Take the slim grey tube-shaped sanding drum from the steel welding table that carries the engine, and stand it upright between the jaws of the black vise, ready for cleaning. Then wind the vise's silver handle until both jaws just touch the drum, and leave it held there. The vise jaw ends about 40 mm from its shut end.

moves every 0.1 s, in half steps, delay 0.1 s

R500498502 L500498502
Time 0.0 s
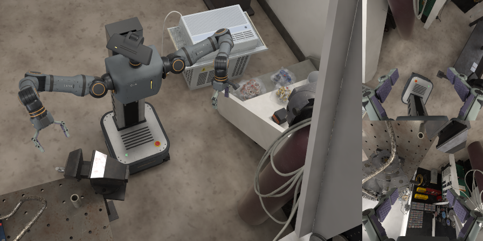C561 R403873418540573445575508565106e363889504 L590913503515591461441476423106e594898597

R500496502 L500496502e500498500
R500488502e500490500 L500490502e500492498
R500478502e500480500 L500478502e503486496
R500466502e500468500 L500466502e500470498
R499454504e500456500 L500454502e500456500
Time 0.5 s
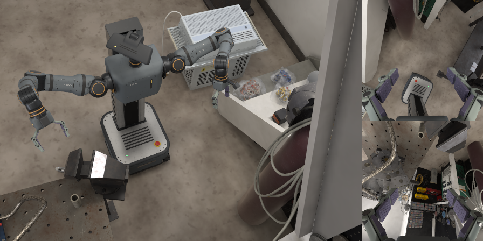C561 R403872418540573445575508565106e363888504 L590911503515591461441476423106e594897597

R499442504e501442504 L500442502e489430509
R499432504e505426511 L500432502e475398521
R500428502e506420513 L500428502e469390522
R500432502e505428507 L500432502e482410514
R500434502e503434505 L500434502e489424507
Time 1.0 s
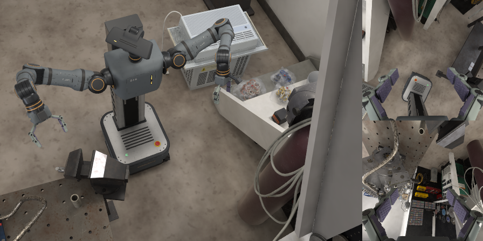C561 R403860418540573445575508565106e363875505 L590899503515591461441476423106e591882599

R500438502e500440502 L500438502e496436501
R500442502e498446500 L500442502e502446498
R499442504e500446500 L500442502e500446500
R499444504e498448498 L500444502e504450499
R499440504e500442500 L500442502e498440502
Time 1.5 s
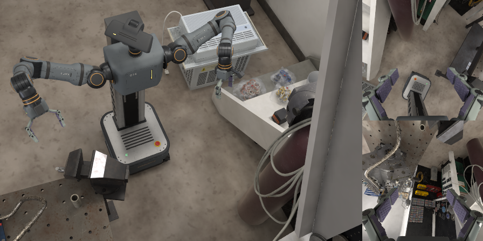C561 R403848418540573445575508565106e364863506 L590888503515591461441476423106e590868600

R500442502e500446498 L500444502e502448498
R500440502e500442500 L500442502e500442500
R500440502e500442500 L500440502e500442500
R499438504e500442500 L500438502e498440502
R499440504e500442500 L500440502e500442500
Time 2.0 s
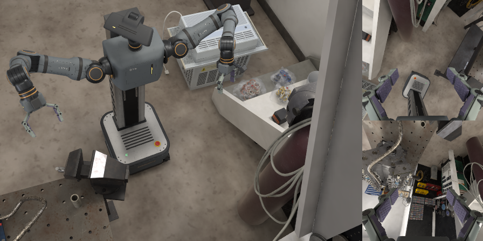C561 R403836418540573445575508565106e364851506 L590876503515591461441476423106e590857600

R499440504e500444500 L499442504e500444500
R500442502e500444500 L500444502e500446500
R500442502e500444500 L500442502e498442500
R500442502e500446498 L500442502e500444500
R499442504e500444500 L499440504e500444500
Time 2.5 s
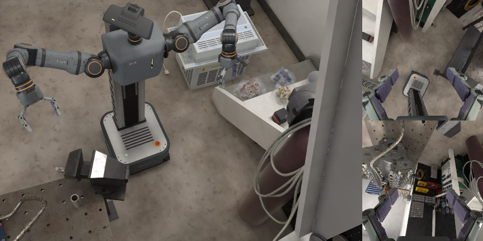C561 R403825418540573445575508565106e364840506 L590865503515591461441476423106e590845600

R499442504e498446498 L499444504e504450499
R499444504e498448498 L499444504e506452497
R501448504e497456494 L500450502e516468490
R502456502e492470485 L500456502e532498476
R500468502e494480487 L500468502e529506478
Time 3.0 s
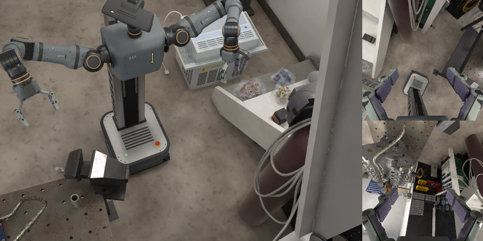C561 R403814418540573445575508565106e364829505 L590854503515591461441476423106e591835599

R500480502
hold
hold
hold
hold
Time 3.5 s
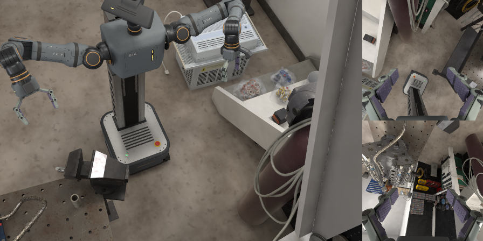C561 R403811418540573445575508565106e363827504 L590851503515591461441476423106e594836596

R500500502498498502500
R503502496497494504500
R503508492495488507500 L500498502
R504512486494482511500
R502518482490476515500
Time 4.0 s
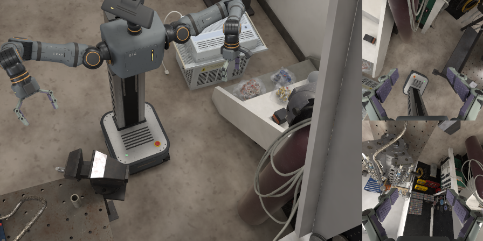C561 R404812417540573445573511568106e363827503 L590851503515591461441476423106e594836597

R503524478487470518500
R506532473485464522500
R507540467483458524500
R507546463480452527500
R508552459477446531500
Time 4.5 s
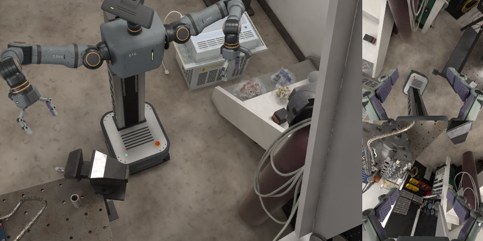C561 R405818411542574448552527581106e363829499 L590851503515591461441476423106e594835597

R510558457475442533500
R510566457473438535500
R512574455471434536500
R512580455468428538500
R513588453466424538500
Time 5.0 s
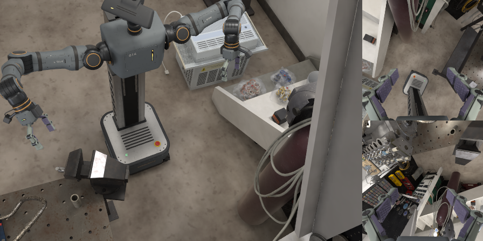C561 R407831401545576454507549587106e363835492 L590851503515591461441476423106e594835597

R512594455464422537500
R512600457464420537500
R511606461462418537500
R511612465460416537500
R512616471459414535500e511562467
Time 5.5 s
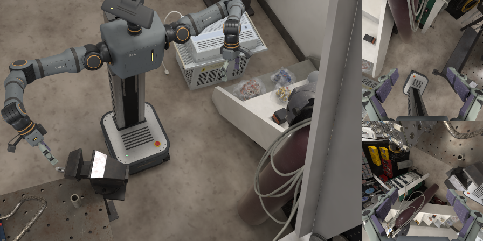C561 R409851392549578461449561561106e365842485 L590851503515591461441476423106e594835597

R512620475459414533500e512562473 Le505506497
R511624479459414533500e511558479
R510624485459414531500
R509624491458416528500
R510624497460418527500
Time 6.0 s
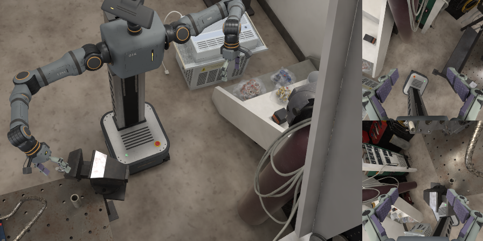C561 R411876386552580470416555502106e367855480 L590851503515591461441476423106e594836597

R508622501460420525500
R507620507460422523500
R507616511463424519500
R506612515465428517500
R508604517468432516500
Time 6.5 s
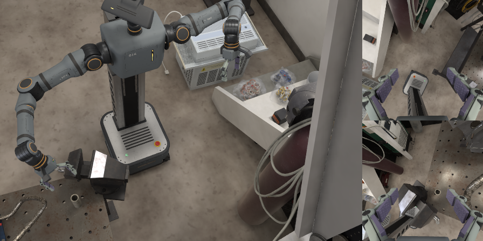C561 R413901386554581477425534444106e369866479 L590851503515591461441476423106e594836597

R505598521468438514500
R505590523470442512500
R505582523474448511500
R503574523476454511500
R503564521481460509500
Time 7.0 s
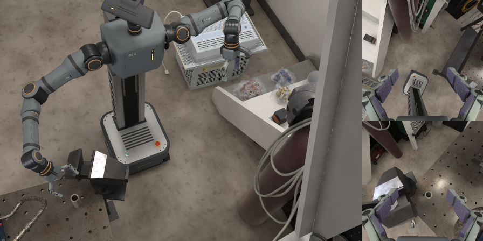C561 R414920390555582483453513413106e371875480 L590851503515591461441476423106e594836597

R501556520483464508500
R501544518485470504500
R502534516490478503500
R502524512492484503500
hold
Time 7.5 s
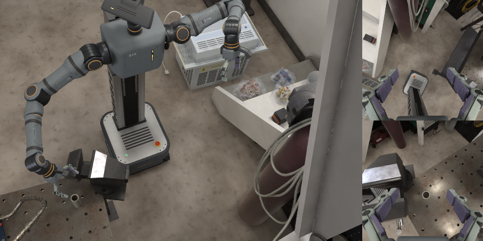C561 R415931393555583486473502404106e372880481 L590851503515591461441476423106e594836597

hold
R499500504
hold
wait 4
R499494506
hold
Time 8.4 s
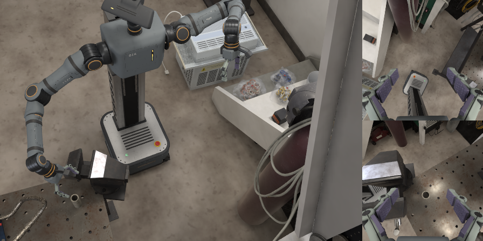C561 R415932393554583487476500403106e372881481 L590851503515591461441476423106e594835597

hold
hold
hold
R496510499500500500460
R493524495500500500460
R486544488500500502460
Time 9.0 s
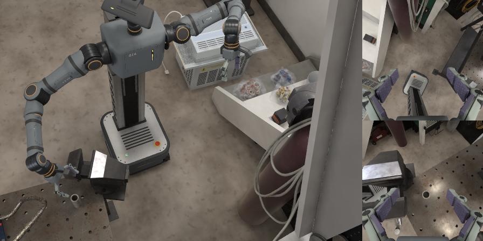C561 R415932394554583487476500403106e372880482 L590851503515591461441476423106e594835597

R478564483499500504460
R474584480499500504470
R476600483501500504500
R483602490
R488594496
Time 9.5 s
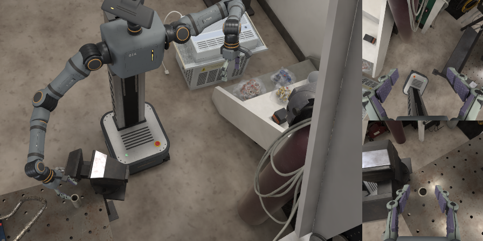C561 R410945390553584487476500403061e380891479 L590851503515591461441476423106e594836597

R494572501
R497552504
R499528504
hold
R500504502500500502500
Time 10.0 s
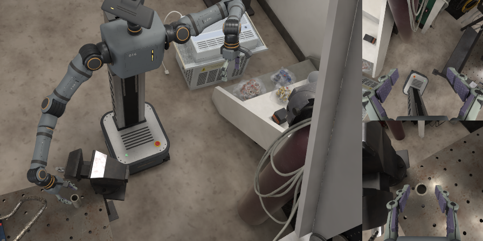C561 R409960390552584488476501403061e387897476 L590851503515591461441476423106e594836597

R500500502
hold
hold
R500512502
R502530502
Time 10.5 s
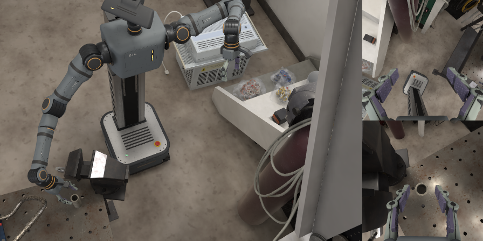C561 R409961390552585488476500403061e388897476 L590851503515591461441476423106e594836597

R506554503
R510566501
R512564504498500502500
R512552504
R507532505
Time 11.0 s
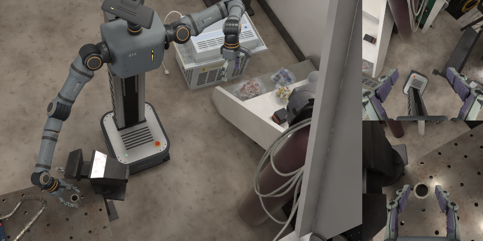C561 R410972390552585488477500403061e393900474 L590851502515591461441476423106e594835597

R503516505
hold
R500500502500500500470
hold
hold
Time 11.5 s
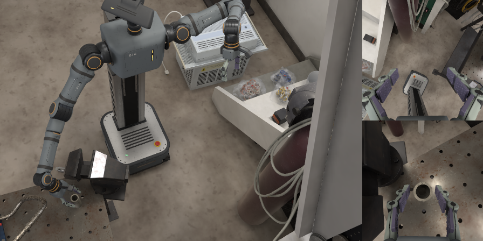C561 R411975390551585487476500403061e395901473 L590851503515591461441476423106e594836597

hold
hold
hold
hold
hold
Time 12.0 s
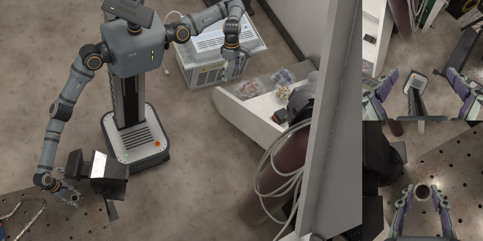C561 R411975390551585487476500403039e396901473 L590851503515591461441476423106e594836597

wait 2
R500494502 L499496504e500498500
R500482502e500486500 L499484504e500486500
R500464502e500468500 L499466504e500468500
R500444502e498452502 L501448504e486428510
R500430502e494444503 L499432504e466390524
R499432504e495442503 L499434504e473398518
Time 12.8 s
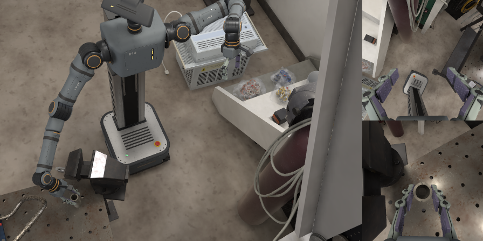C561 R411971390551585487476500403039e395897473 L590846503515591460441476423106e594831597

R499436504e498442502 L499436504e482414510
R499440504e500444500 L500440502e496436501
R500440502e502444498 L502442502e498440500
R500442502e502444498 L502444502e502446498
R500448502e506444497 L499450504e516468490
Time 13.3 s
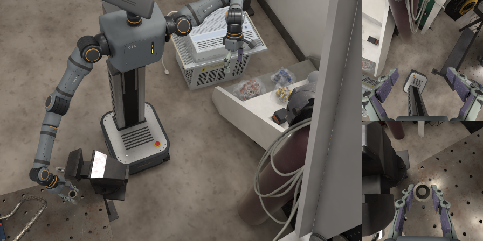C561 R411958390551585487476500403039e394886474 L590834503515591461441476423106e590814600

R500460502e511452493 L499462504e534504474
L499478504e529516478
Le518514484
hold
hold
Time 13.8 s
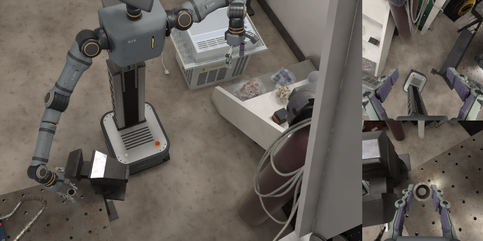C561 R411951390551585487477500403039e396877473 L590827503515591460441476423106e594812596

hold
hold
R507486507
R517474510500496500500
R530454518500492500500
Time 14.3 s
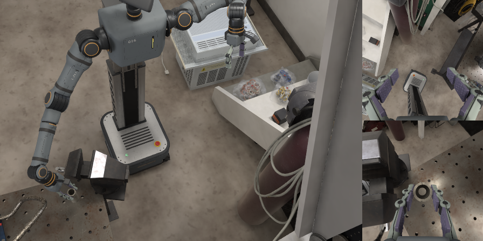C561 R411951390551585487476500403039e395877473 L590827503515591461441476423106e594812596

R540440530500486500500
R545432553500482500500
R546436577500476498500
R534452602500474498500
R522470614500474498500
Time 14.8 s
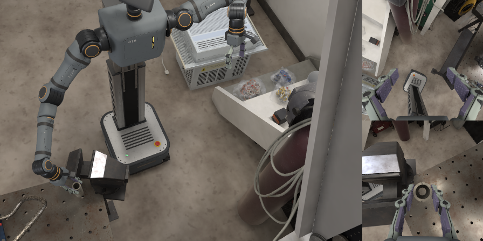C561 R418941396551585491485499401039e387877481 L590827502515591461441476423106e594812596

R514486617502478498500
R508496612503482496500
R506504600503486496500
R506510588502490498500
R503518563
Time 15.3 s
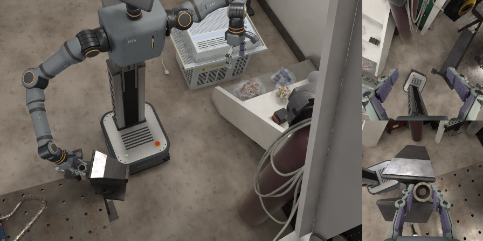C561 R422938417553585498499499400039e370864492 L590827503515591461441476423106e594812596

R502522541502496500500
R499518520
hold
hold
hold
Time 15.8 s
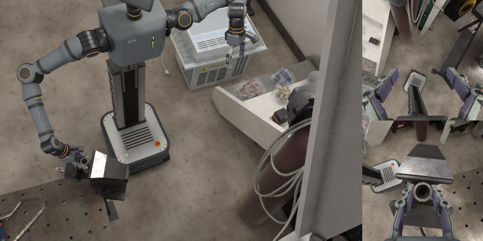C561 R423942426553585501502500400039e367859495 L590827503515591461441476423106e594812597

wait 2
R500502502
R500506502
R500510502
R500512502
R500512502498498500500
